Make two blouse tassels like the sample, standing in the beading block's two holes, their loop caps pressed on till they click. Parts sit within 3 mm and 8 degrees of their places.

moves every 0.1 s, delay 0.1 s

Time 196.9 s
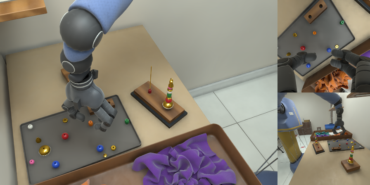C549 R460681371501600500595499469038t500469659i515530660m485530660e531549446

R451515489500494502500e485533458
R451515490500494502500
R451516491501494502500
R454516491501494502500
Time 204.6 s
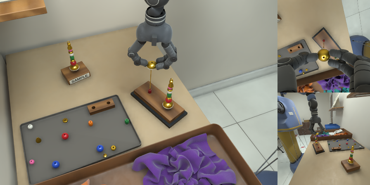C549 R512663420500600500600500496027t500473659i515523660m485522660e567548508

R501502507502500502500
R501503509503500502500
R501503508503501502500
R501502504
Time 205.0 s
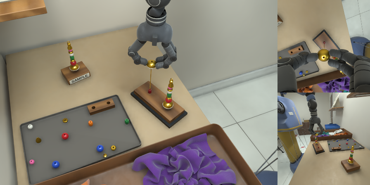C549 R512664423498600502600502496027t500473659i515523660m485522660e568548509

R501502501501500501500
R501503500
R501503499
R501504499
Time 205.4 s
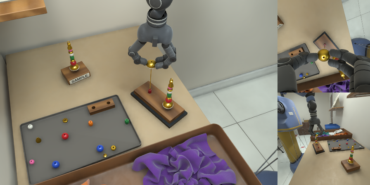C549 R512666425496600504600504496027t500473659i515523660m485522660e568549509

R502505499
R502509499
R501514499e497507499
R500521499e496509499
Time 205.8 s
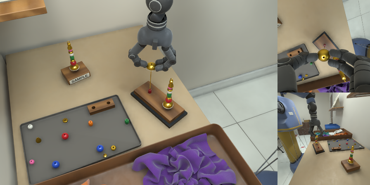C549 R512671424496600504600504496027t500473659i515523660m485522660e567551508

R501526499e495513499
R502530499
R501530499
R501528499
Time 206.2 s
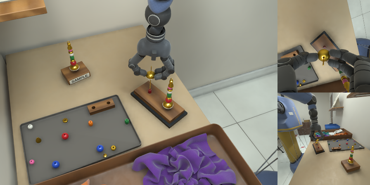C549 R512682424497600504600504496027t500473659i515523660m485522660e564556507

R501523499t500504499m500498500
R501514499
R502505500
hold
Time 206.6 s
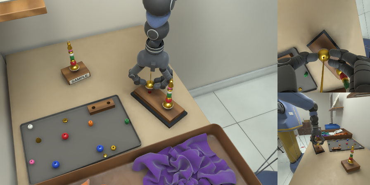C549 R512693424497600504600504496027t500474659i515524660m485523660e562562506

hold
hold
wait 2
R500498498
hold
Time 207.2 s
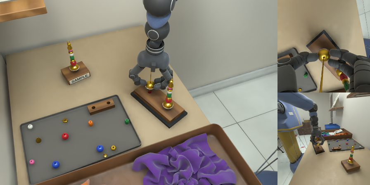C549 R512693425496600504600504496027t500474659i515524660m485523661e562562507

R501499499
hold
hold
Rt500503499
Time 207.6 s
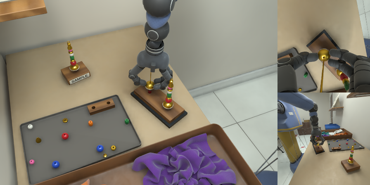C549 R511693424496600504600504496027t500474659i515524660m485523661e562562506

Rt500501500i500499500m500499500
Rt500499500i500501500m500501500
Rt500498500i500503500m500503500
Rt500496500i500504500m500504500
Rt500498500m500504500
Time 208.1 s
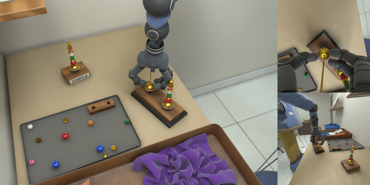C549 R511693424496600504600504496029t500473659i515525661m485524661e562562506

hold
hold
R501496499e501498501
R501488499e503494502
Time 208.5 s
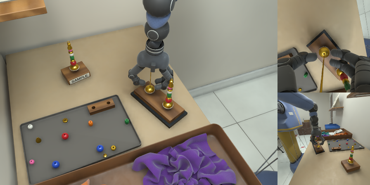C549 R511693424496600504600504496034t500471659i515528661m485527661e562562506

R501478499e505491503
R502468499m500500499e507487504
R501460499e509483505
R501457499e509482504
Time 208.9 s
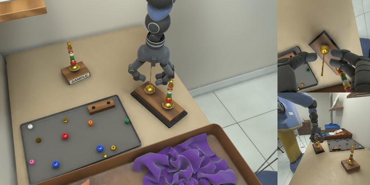C549 R511684424496600504600504496034t500471659i515528661m485527661e564557507

R500457498e508483503
R494462493500501499500e501484496
R485471486500502499500
R475492478500504499500i500499499
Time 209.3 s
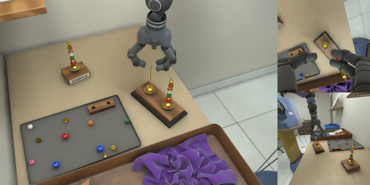C549 R510666423496600503600504495034t500471659i515528661m485527660e567549508

R468513472500505499500
R465522470499504500500e468510465
R465523470499504501500e470511465
R467522470499504501500e471514465
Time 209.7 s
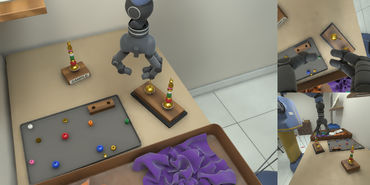C549 R495670411498600503599502488033t500471659i515527660m485527660e552549490

R467522470499504501500e472516464
R466522469499505501500
R465522470499505501500
R465523470499504501500
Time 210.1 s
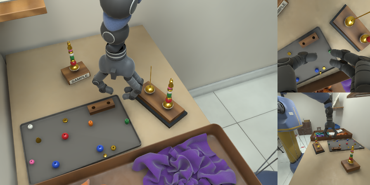C549 R481680399499600503598501482033t500471659i515527660m485527660e543554477

R465523471499504501500
R464522473499504501500e480521461
R463520475499504501500e482519460
R461518479499504501500e483521458
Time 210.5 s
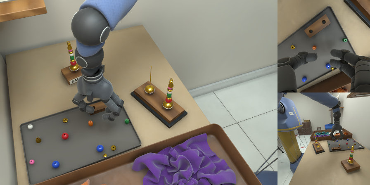C549 R465690386500600501597500476033t500471659i515527660m485527660e533562459

R460517484499504501500e485521458
R459514489e487522459
R461511492500501502500e489521459
R468508495
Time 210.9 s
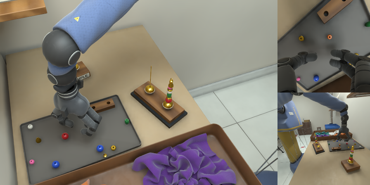C549 R447698378501600500596499471033t500471659i515527660m485527660e526570441

R477505498
R487500500
hold
hold
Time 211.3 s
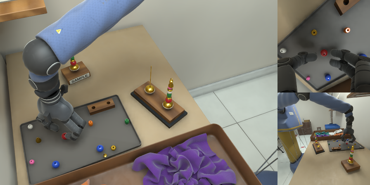C549 R436701376500600500595500470033t500471659i515527660m485527660e524575430

hold
hold
hold
R502499500
hold
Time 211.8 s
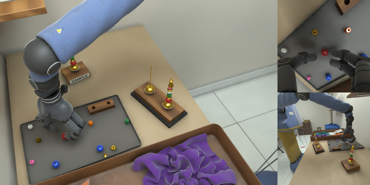C549 R436701376500600500596500470033t500471659i515527660m485527660e524575430

R501499500
hold
hold
hold
R502503498t500501499
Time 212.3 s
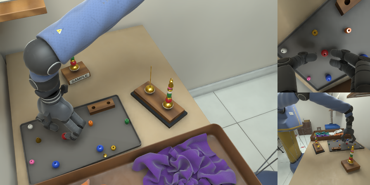C549 R436702377500600500596500470033t500471659i515527660m485527660e524575430

R502508497t500505498i500496499m500496499
R502511498t500501499i500499500m500499500
R501511499t500505498i500496499m500496499
R501510499t500501501i500498501m500498501
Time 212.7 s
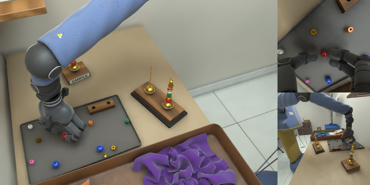C549 R436705376500600500595500470029t500474658i515525659m485525659e524577430

R501509499t500502500i500498500m500498500
R501505499t500500502i500500501m500499501
Rt500502499i500497499m500497499
Rt500500501i500500501m500500501
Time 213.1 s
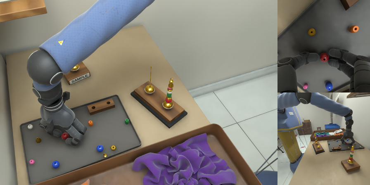C549 R436710376500600500595500470025t500475658i515523660m485523660e524580429

Rm500501500
Ri500501501
Rt500499500i500501500m500501500
Rt500505500i500494500m500495500
Rm500495500
Rm500495500
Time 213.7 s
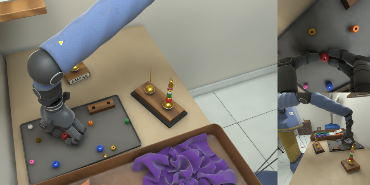C549 R436710376500600500596500470021t500477659i515521661m485522660e524580429

Rt500503500i500494500m500495500
Rt500498499i500499499m500495500
Rt500499499i500499499m500500499
Rt500501498i500498498m500500499
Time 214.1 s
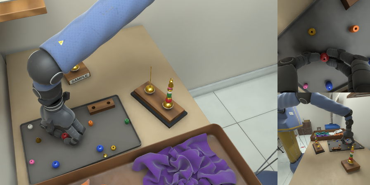C549 R436709376500600500596500470016t500478659i515517661m485517660e524580429

Ri500499499m500501499
R502493500i500498500m500499500
R502484500t500502500
R507479499
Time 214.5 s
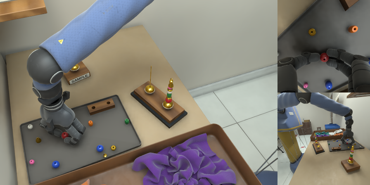C549 R436708376500600500596500470016t500479658i515517660m485518660e524580429

R519479500
R530483501
R539488501i500498499e507487529
R544491502t500503499m500498499
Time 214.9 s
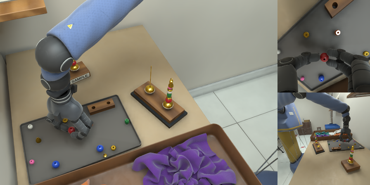C549 R446700376499600500596501470015t500479659i515517661m485518660e526573438

R546490505i500497499
R545488509500499499500
R544485514500498499500
R542482519500497498500e515488536
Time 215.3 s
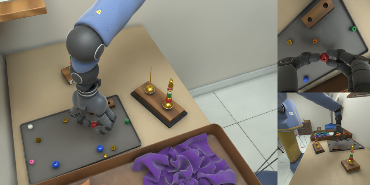C549 R465696380498600500596502471015t500480659i515516661m485517660e530567454

R540478524500496498500e517485536
R538476528500497499500e520485538
R535474532500497499500
R534473534500496498500
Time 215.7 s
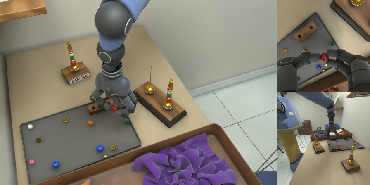C549 R484685394498600500597502477015t500480659i515516661m485517660e542558477

R533473534500496498500
R533474534501497499500
R533473534501497499500e530487537
R533473533500496499500
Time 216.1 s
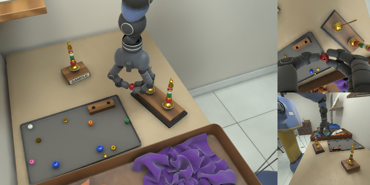C549 R498673409498600500598502482015t500480659i515516661m485517660e555553495

R532474532500496499500
R528478528501497498500
R521483521
R513490512501499499500
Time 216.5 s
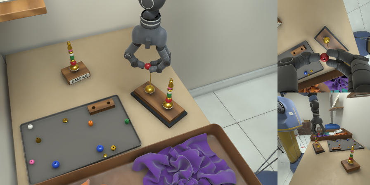C549 R509665421499600499599501487015t500480659i515516661m485517660e565551507

R505495504
hold
hold
hold
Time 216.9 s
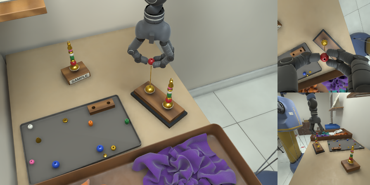C549 R511663423499600500599501487015t500480659i515516661m485517660e569550510

R502501502
R502504505501500500500
R502505504
R502504502
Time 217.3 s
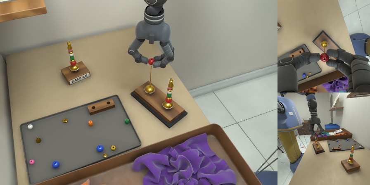C549 R511665425500600501599500487015t500480659i515516661m485517660e569551510

R501503501
R501503500
R501503499e499500499
R501503498
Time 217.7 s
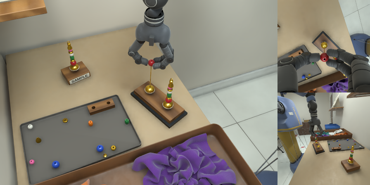C549 R511667425500600501599500487015t500480659i515516661m485517660e569552511

R501504498
R501506499
R501511500
R502517500
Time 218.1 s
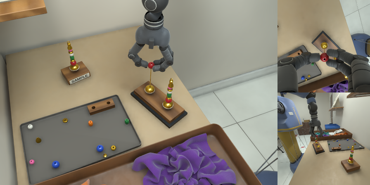C549 R511671425500600501599500487015t500480659i515516661m485517660e568553510

R501524499
R501528499
R501529499e495514499
R502528499e495513498
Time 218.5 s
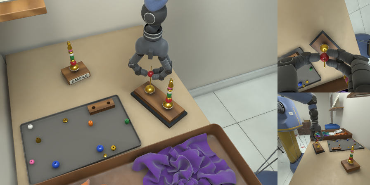C549 R511682425500600501599500487015t500480659i515516661m485517660e566558509

R502524499e496513499
R501519499
R501510499
hold
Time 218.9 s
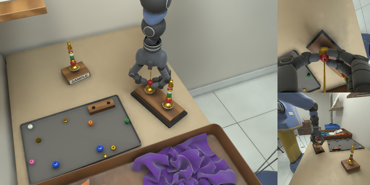C549 R511693425500600501599500487015t500480659i515516661m485517660e563563508

hold
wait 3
R501498499
hold
hold
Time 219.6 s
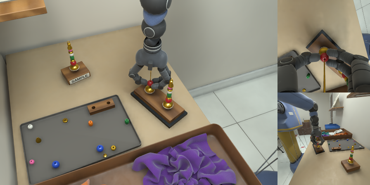C549 R511693425500600501599501487015t500480659i515516661m485517660e563563508

hold
Rt500501500i500498499m500499500
Rt500499500i500499500m500499500
Rt500498500i500502500m500502500
Rt500497500i500503500m500503500
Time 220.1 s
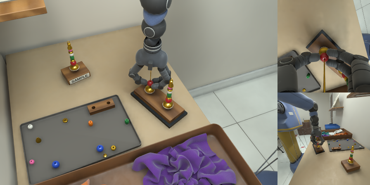C549 R511693425500600501599501487016t500479659i515516661m485517660e563563508

Ri500503500
hold
Rt500501500i500503500m500501500
hold
R501493499i500501499
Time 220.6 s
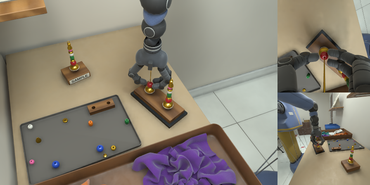C549 R511693425500600501599501487021t500477659i515520661m485520660e563563508

R501484499
R501473499
R501464499e507484503
R501458499
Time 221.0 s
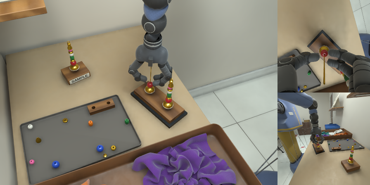C549 R511686425499600501599501487020t500478659i515521660m485521660e565560509

R501456499
R497459497
R491464493e498481492
R480480487500499499500e488474479
